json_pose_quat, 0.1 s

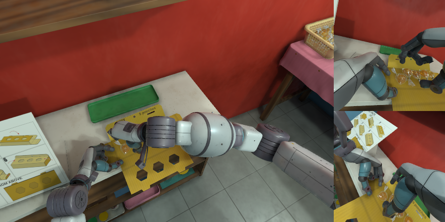R 785 184 81, 17 7 -98, 86 47 18, 42, tips 21 16 147, 22 102 150, 8 54 93. L 795 243 18, 7 -72 -69, -100 -9 -1, 30, tips 26 -23 153, 24 -91 154, 9 -55 88. Base. Camera 397 222 782, 51 -29 -81, -51 -86 -1
{"right": {"position": [0.785, 0.184, 0.081], "rotation": [0.056, 0.507, 0.857, 0.073], "gripper": 0.042, "thumb": [0.021, 0.016, 0.147], "index": [0.022, 0.102, 0.150], "middle": [0.008, 0.054, 0.093]}, "left": {"position": [0.795, 0.243, 0.018], "rotation": [0.261, 0.680, -0.620, 0.291], "gripper": 0.030, "thumb": [0.026, -0.023, 0.153], "index": [0.024, -0.091, 0.154], "middle": [0.009, -0.055, 0.088]}, "base": [0.000, 0.000, 0.000]}

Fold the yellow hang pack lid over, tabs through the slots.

{"right": {"position": [0.738, 0.188, 0.075], "rotation": [0.100, 0.557, 0.811, 0.146], "gripper": 0.050, "thumb": [0.023, 0.008, 0.153], "index": [0.022, 0.106, 0.154]}, "left": {"position": [0.795, 0.241, 0.002], "rotation": [0.262, 0.685, -0.618, 0.282], "gripper": 0.027, "thumb": [0.021, -0.025, 0.153], "index": [0.022, -0.090, 0.154]}}
